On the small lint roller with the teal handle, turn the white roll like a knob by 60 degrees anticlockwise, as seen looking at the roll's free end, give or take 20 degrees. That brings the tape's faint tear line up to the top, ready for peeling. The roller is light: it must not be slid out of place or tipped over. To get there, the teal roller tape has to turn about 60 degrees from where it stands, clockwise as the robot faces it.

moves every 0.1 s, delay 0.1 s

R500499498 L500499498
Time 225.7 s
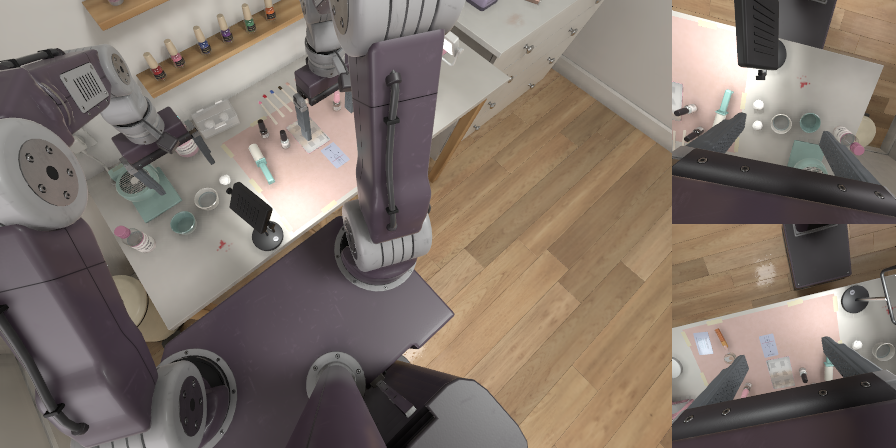C569 R495641366500600500422500438110e509538314 L417648337500600500422500437110e431555280

R495501500501500499500 L497499496
R486503502503501498489 L492499492
R473509506505502497500 L484499486
R461515508507502495486 L476499480
R454520510508502495500 L472500477
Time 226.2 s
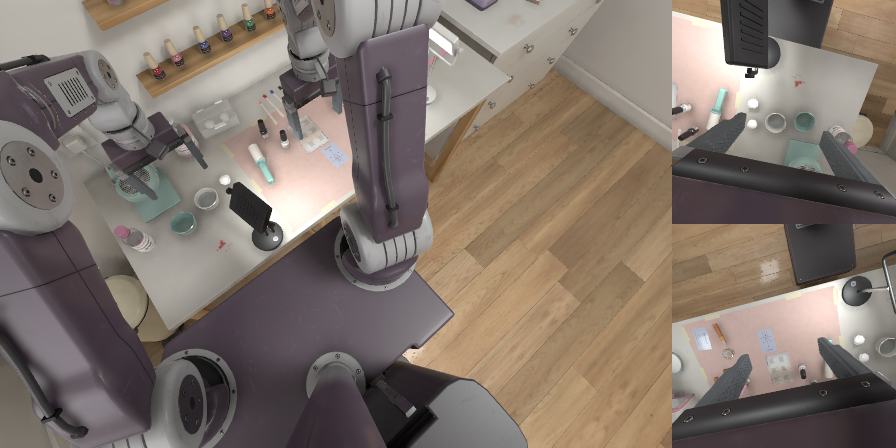C569 R487644368504600505421506439086e505539315 L412648333500600500422500437110e429553278

R452523510508502495485 L471500476
R454526509508502496500 L476499479
R455528509508501496486 L483499484
R457529509507501496500 L490499490
R458531509507502496488
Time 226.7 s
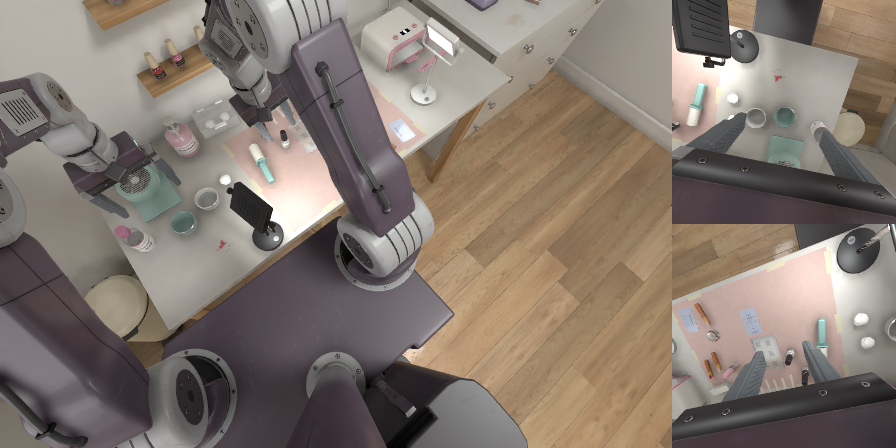C569 R463658373515597518420522444056e487549324 L400648323500600500422500437110e424550272

R459533509508502496500
R460535510508501496493
R463537510508501496500
R466539510508502496500
R471542510509502495500
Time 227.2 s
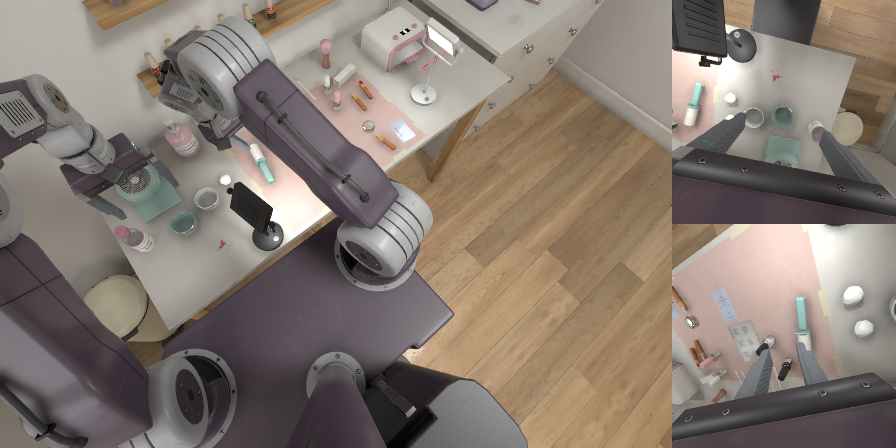C569 R442677379525593529421537450037e467571328 L399648323500600500422500437110e424550272

R477545512510502494500
R486540510509501496500
R495528507506501498500
R500514504504500500500
R501505502
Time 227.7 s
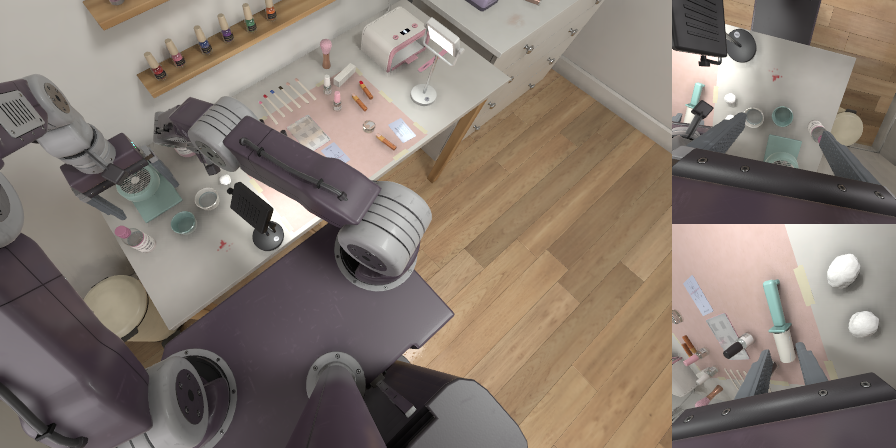C569 R434696383534586539423549459037e456602327 L400648323500600500422500437110e424550272

hold
R501500500500500500500
R501499500
hold
hold
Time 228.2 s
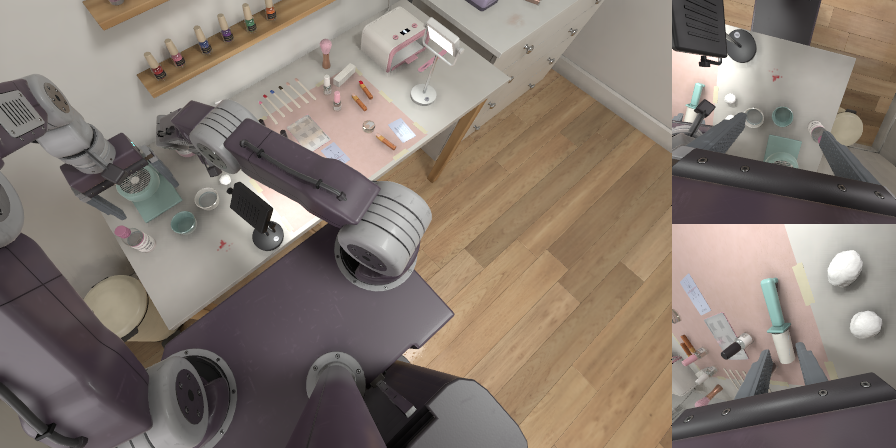C569 R434696384533585540423549459037e456604327 L400648323500600500422500437110e424550272

R501499499
L501499499
L502498498
hold
L501499499
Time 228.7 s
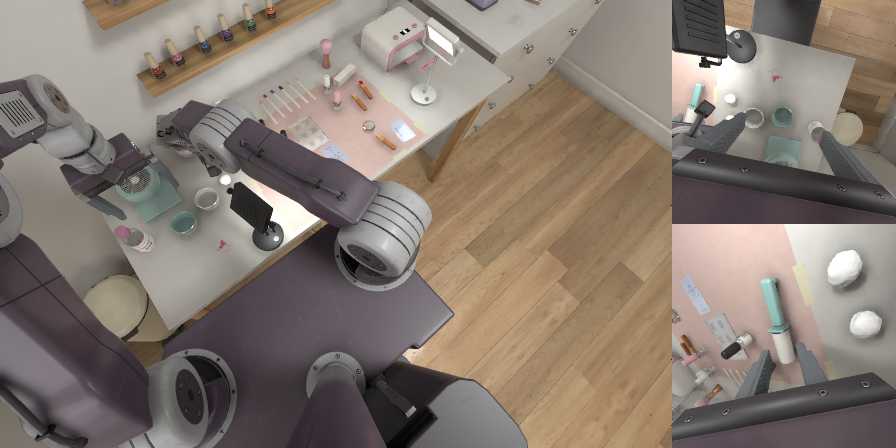C569 R434696384533585540423549459037e456603327 L400648322500600500422500437110e424550271

hold
hold
R504507502
R508514505
R509517507
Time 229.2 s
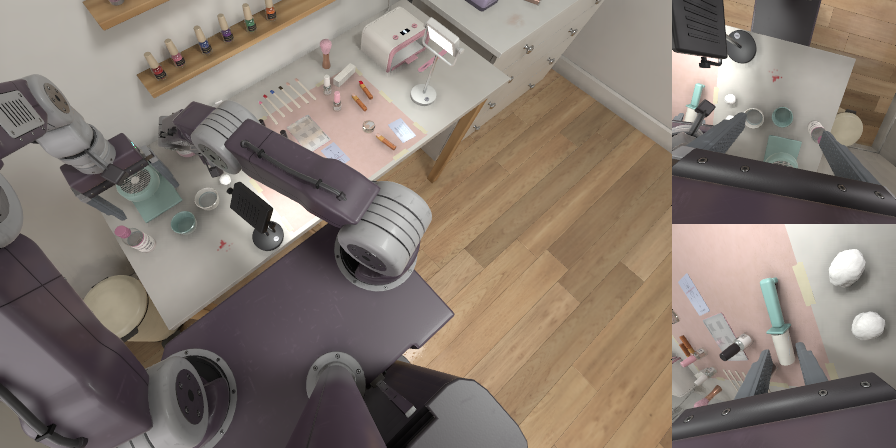C569 R435699385534585540423549459037e456604328 L400648322500600500422500437110e424550272

R508516508500500500500
R506513506
R504509504
R503504501
R501500500
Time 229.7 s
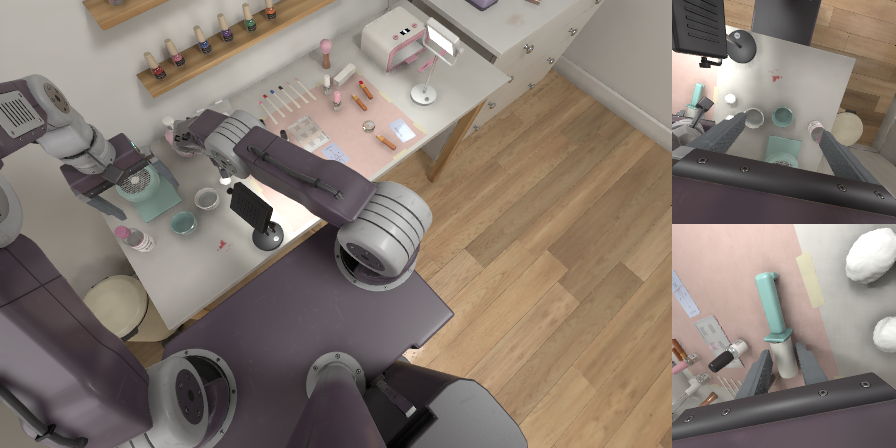C569 R438706388534585540423549459037e458612330 L400648322500600500422500437110e424550271

hold
hold
hold
hold
R501499499
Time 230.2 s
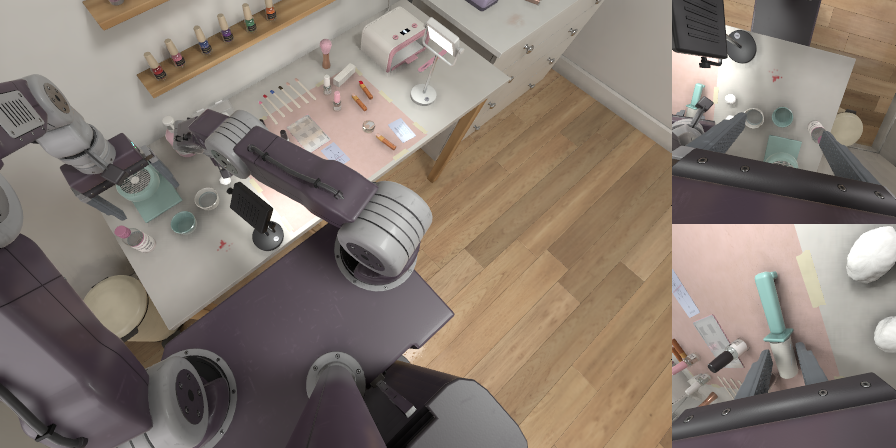C569 R438706388534585540423549459037e458612330 L400648322500600500422500437110e424550271

hold
R501498499
hold
R501499499
hold
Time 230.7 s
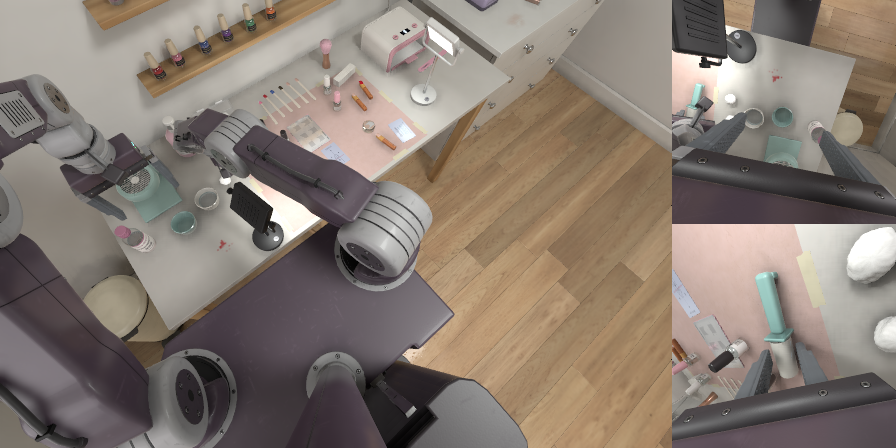C569 R438706388534585540423549459037e458612330 L400648322500600500422500437110e424550271

R501499499500500500487
hold
hold
R501499499
hold
